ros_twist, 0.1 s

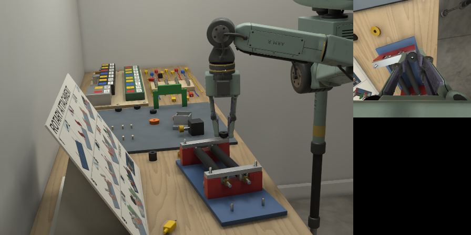R 623 230 93, 0 0 -100, -94 33 0, 22. Base. Camera 1058 1336 483, -26 -92 -29, -96 29 -5

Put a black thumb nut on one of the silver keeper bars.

twist: {linear: {x: 0.003, y: -0.001, z: -0.001}, angular: {x: 0.01, y: 0.00, z: -2.08}}
gripper: {position: 0.017}
cmd_vel: {linear: {x: 0.000, y: 0.000}, angular: {z: 0.00}}
